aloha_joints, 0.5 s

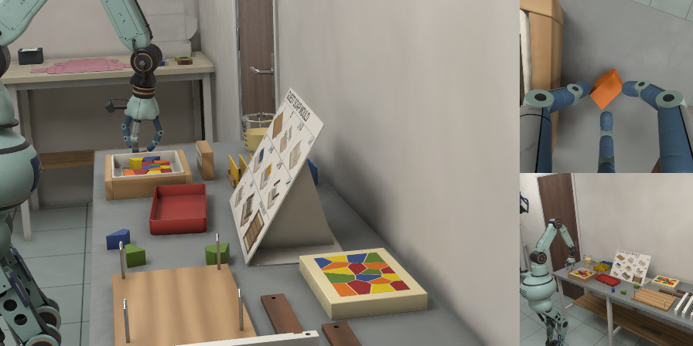R joints 4 30 123 18 32 -89, 365 13 50, -13 16 -98, 36 93 11, 45, tips 0 -31 146, 26 16 147, -27 16 146. Torso joints 308. Base. Camera 185 -2310 586, 21 94 -26, 97 -23 -3
[0.069, 0.518, 2.139, 0.308, 0.559, -1.554, 0.32, 0.000, -0.031, 0.146, 0.026, 0.016, 0.147, -0.027, 0.016, 0.146, 0.308, 0.000, 0.000, 0.000]

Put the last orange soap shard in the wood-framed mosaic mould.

[0.064, 0.548, 2.145, 0.329, 0.523, -1.572, 0.32, 0.000, -0.031, 0.146, 0.026, 0.016, 0.146, -0.027, 0.016, 0.146, 0.308, 0.000, 0.000, 0.000]
